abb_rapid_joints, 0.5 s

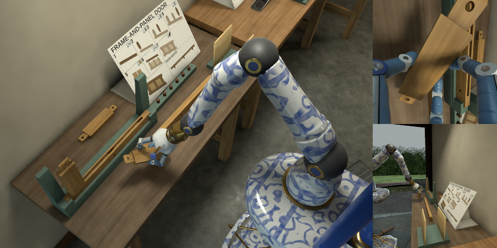R joints 3 43 20 120 -1 -16 34, 569 176 110, 52 32 -79, 81 -48 34, 44, tips 0 -37 146, 21 17 144, -21 17 144. Torso joints 580. Base. Camera 57 621 1242, 35 -45 -82, -79 -61 0
MoveAbsJ [3.0,42.7,20.4,119.7,-1.4,-15.9,34.1], vmax, fine, tool0;
g_MoveTo 44.4;
Set_thumb [0.0,-36.5,146.3];
Set_index [20.8,17.4,144.3];
Set_middle [-20.7,17.2,144.2];
Set_torso [579.8];
Set_base [0.0,0.0,0.0];

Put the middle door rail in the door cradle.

MoveAbsJ [3.3,46.6,23.3,124.6,0.3,-43.3,41.5], vmax, fine, tool0;
g_MoveTo 29.5;
Set_thumb [0.0,-21.4,142.3];
Set_index [14.4,8.3,140.6];
Set_middle [-13.7,7.8,140.7];
